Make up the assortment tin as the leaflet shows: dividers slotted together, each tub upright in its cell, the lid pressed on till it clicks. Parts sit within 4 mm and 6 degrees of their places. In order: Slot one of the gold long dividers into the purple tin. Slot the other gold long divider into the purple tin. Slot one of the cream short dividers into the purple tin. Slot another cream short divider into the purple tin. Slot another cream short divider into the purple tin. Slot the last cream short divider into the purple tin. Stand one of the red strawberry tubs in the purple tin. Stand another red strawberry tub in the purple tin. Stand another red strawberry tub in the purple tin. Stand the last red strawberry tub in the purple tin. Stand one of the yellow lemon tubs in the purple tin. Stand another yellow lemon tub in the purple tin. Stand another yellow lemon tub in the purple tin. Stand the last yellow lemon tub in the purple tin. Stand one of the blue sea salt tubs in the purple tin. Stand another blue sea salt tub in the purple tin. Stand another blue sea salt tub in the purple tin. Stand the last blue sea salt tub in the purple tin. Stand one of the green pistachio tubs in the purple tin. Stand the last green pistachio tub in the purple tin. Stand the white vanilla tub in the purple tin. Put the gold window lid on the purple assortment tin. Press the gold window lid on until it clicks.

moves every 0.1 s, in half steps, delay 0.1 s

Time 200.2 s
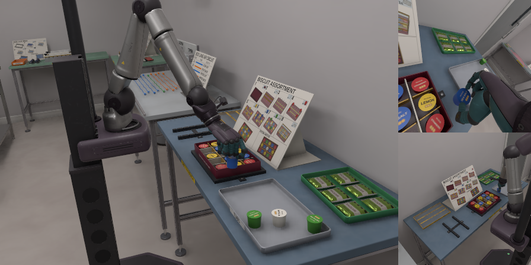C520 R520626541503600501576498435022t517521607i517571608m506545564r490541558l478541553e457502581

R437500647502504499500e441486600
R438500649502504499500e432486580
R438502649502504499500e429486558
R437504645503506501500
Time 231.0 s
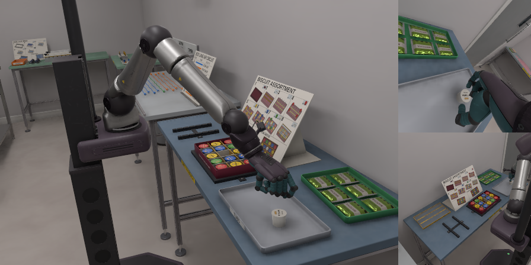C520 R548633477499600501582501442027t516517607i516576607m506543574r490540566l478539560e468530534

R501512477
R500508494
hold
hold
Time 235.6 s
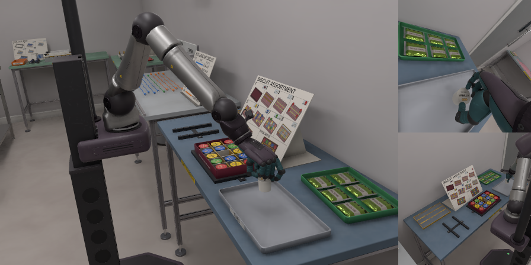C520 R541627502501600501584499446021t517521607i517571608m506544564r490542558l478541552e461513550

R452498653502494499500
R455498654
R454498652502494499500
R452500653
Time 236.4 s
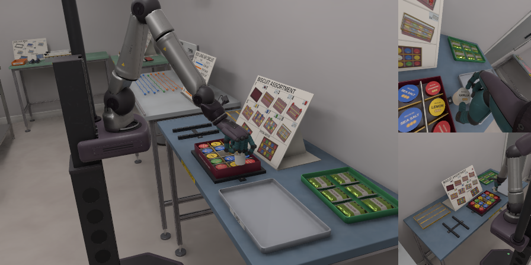C520 R526627550503600502587499451021t517522606i517572608m506545564r490542557l478541552e456501584

R457500643502494499500e462490608
R460502638e461496604
R465506621502496499500e465500590
R470510594502496499500e477504571
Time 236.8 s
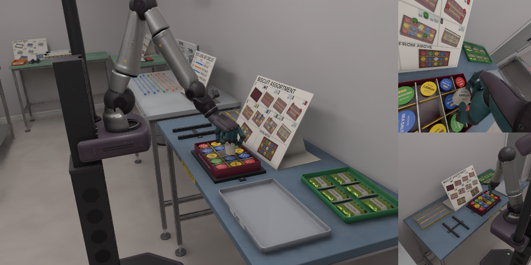C520 R520627573503600503588499453021t517522606i517572608m506545564r490542557l478541552e450500600

R480512561e490506546
R489512531e501504521
R496510512e506504506
Re506502500
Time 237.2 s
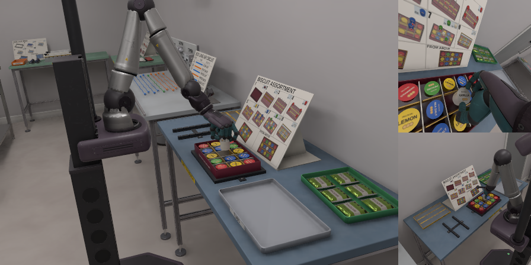C520 R517629583503600503589499454021t517522606i517572608m506545564r490542557l478541552e449501606

hold
hold
hold
hold
hold
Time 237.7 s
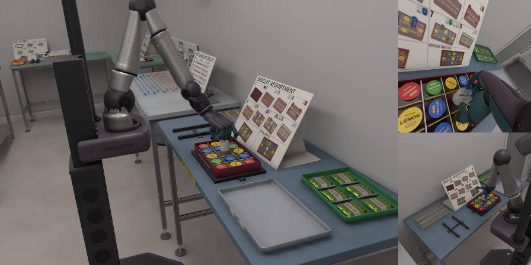C520 R517629583503600503589499454021t517522606i517572608m506545564r490542557l478541552e449501606

R499500496
R500500494
hold
hold
hold
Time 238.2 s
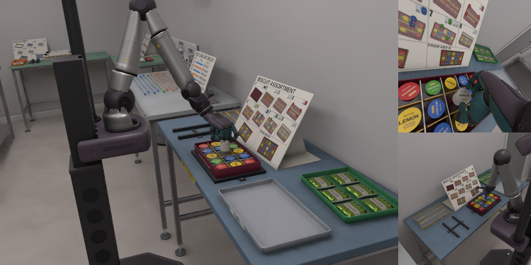C520 R517630583503600504589499454021t517522606i517572608m506545564r490542557l478541552e450501605

hold
R496508501497500499500
R496520501
R494534502
R496544499t499503499i501494498
R497548499
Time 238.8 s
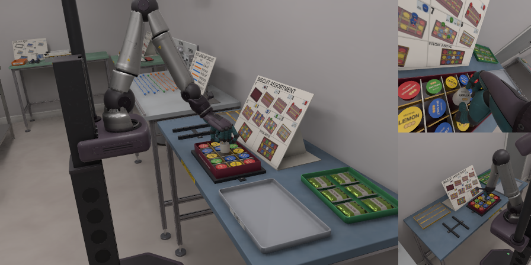C520 R516633583504600502589498454021t517522606i517572608m506545564r490542557l478541552e455503605

R497548499
R499540498
R497530499
hold
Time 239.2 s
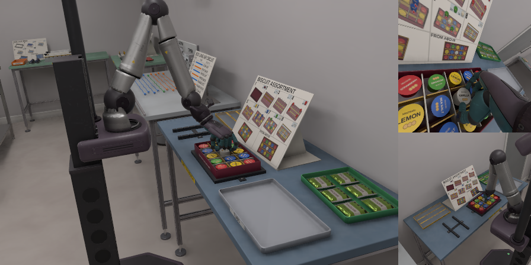C520 R516640583503600502589498454021t516521607i517571608m506545564r490542557l478541552e463507604

hold
hold
hold
Rt500502499i501496498
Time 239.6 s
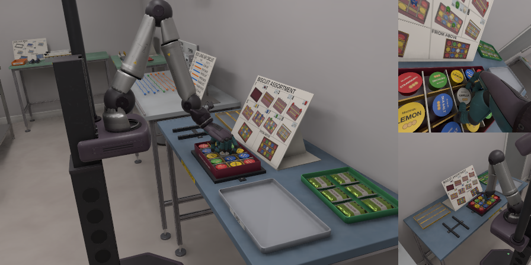C520 R516642583504600502589498454021t516521607i517571608m506545564r490542557l478541552e464507604

Rt500501500i500499500
Rt500499500i500501500
Rt499496500i499503500
Rt498496500i499504500
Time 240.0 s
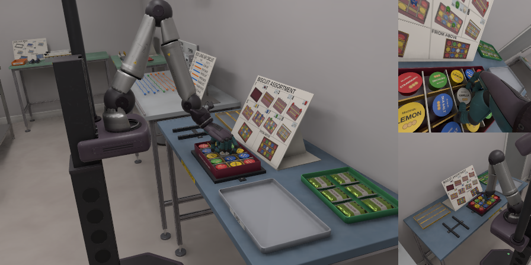C520 R516642583504600502589498454022t516521607i517572608m506545564r490542557l478541552e464507604

hold
Rt499498500i500502500
R497488499t500498500
R497472499
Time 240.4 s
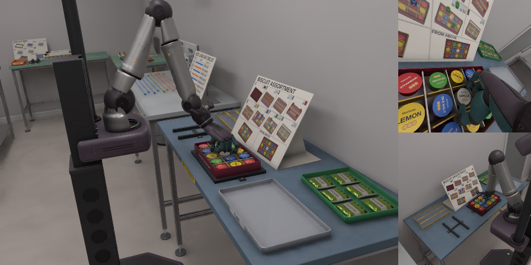C520 R516642583504600502589498454027t515518606i516576608m506545564r490542557l478541552e464507604

R500442500t501498500
R503420501498500501500t501500500m500499504r500499502l500499502
R508416512t501501500m500500506r500499504l500500503
R515424525m500499507l500499504
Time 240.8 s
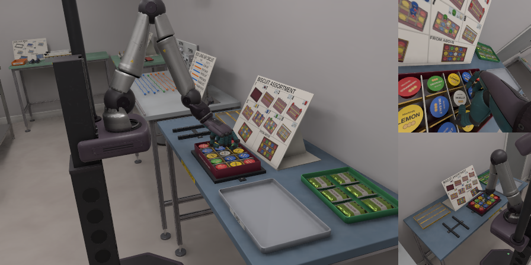C520 R517633583503600502589498454028t516517607i516576608m506544567r490541558l478541553e451502607

R522434535m500500505
R539446552m500500504r500500502
R555456577r500500502l500500502e453564657
R573466600501498497500e465592672
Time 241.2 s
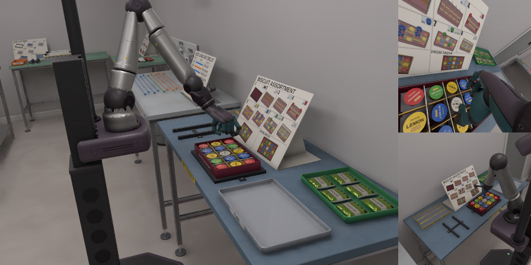C520 R521623589503600502589498454027t516518607i516576608m506544573r490541562l478540556e441506625

R580476614r500500502e475610664
R581482616r500500502l501500501e484612640
R580488613r500500502e493606612
R568492595e499586578
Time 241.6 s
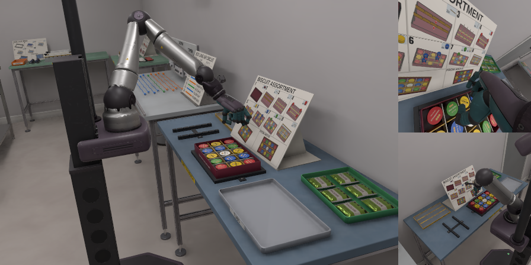C520 R532620604504600502589498455027t516518607i516576608m506544574r490541564l478540558e438519645

R551494571r500499501l500499501e503564552
R532496544e503540528
R516500522e503520514
Rl501500501e502508506
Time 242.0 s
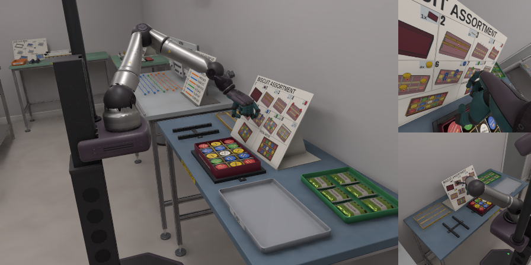C520 R541618618504600502589498455027t516518607i516576608m506544574r490540566l478539559e438531656

R500502500
hold
hold
hold
hold
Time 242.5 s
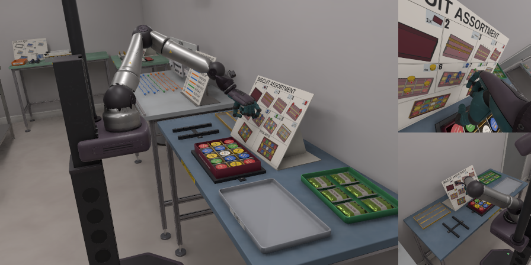C520 R542619619504600502589498455027t516518607i516576608m506544574r490540566l479539560e439532656

Rt506503502i500504502m500500502
Rt529518503i500520507m499501518r500499508l500500501
Rt547538495i504546502m497533547r498512538l499501517
Rt546556481i506554493m497586541r494557553l491524541
Rt521562468i508543484m499604508r493600524l483567535
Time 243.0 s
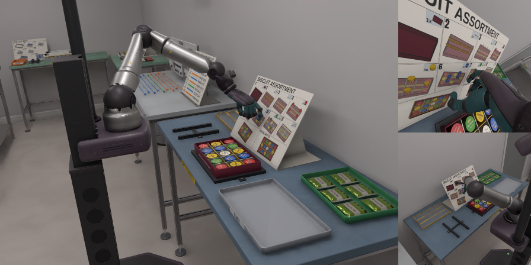C520 R542619619504600502589498455031t563551605i519620613m503576623r488552605l478541580e439531656

Rt496551470i507520488m501577480r495591494l480579508
Rt486531480i504505496m501523487r499547482l488555488
Rt490512493i502499502m500502498r500513489l497519489
Rt495494506i496475519m499477514r500492506l500505496
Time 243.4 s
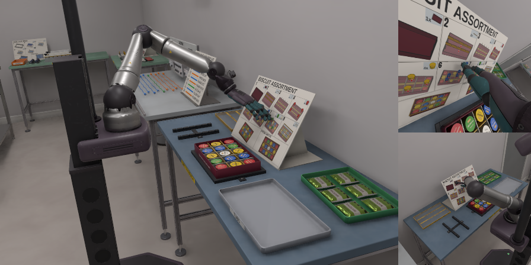C520 R542619619504600502589497455026t560602574i524640602m504646609r483640602l460617591e438532656

Rt492477513i493443527m500427511r502448518l503479512
Rt482463512i493420520m501406482r506409496l512438507
Rt470455501i496438506m503425456r507415458l517424479
Rt471463494i500461496m501468459r504453448l513446460
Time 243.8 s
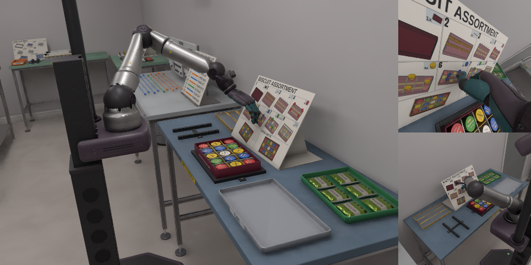C520 R542619619504600502589498455000t541568587i516564628m505551598r489551600l469557597e439532656

Ri501486497m501493481l508481463
Ri500497499m500498493l503498484
Ri500499500m500499495r500500497l501500494
R497500486t499500498
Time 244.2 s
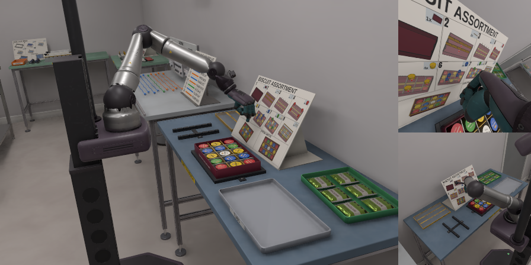C520 R542619619504600502589498455000t522545582i517549625m506544577r490540567l477538561e439531656

R495500466i500499500
R492500431
R487500392499500503500
R484502364
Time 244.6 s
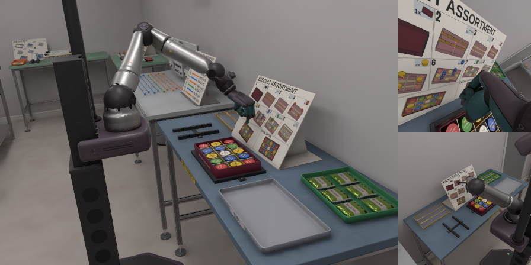C520 R541619611504600502589498455000t522545580i517548624m506543575r490540566l478538560e442526651

R482502346
R480502340499500503500
R480502338
R480504344497502503500
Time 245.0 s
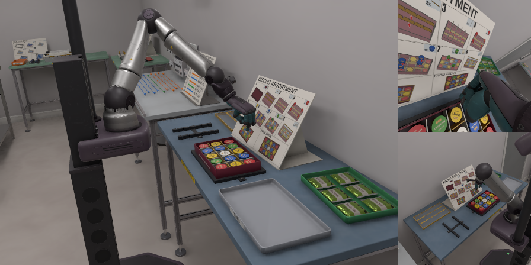C520 R538620586502600501589499455000t522545580i517548625m506543575r490540566l478538560e453512629

R482508350e544452348
R484514368e536466355
R485522393498500501500
R487528418
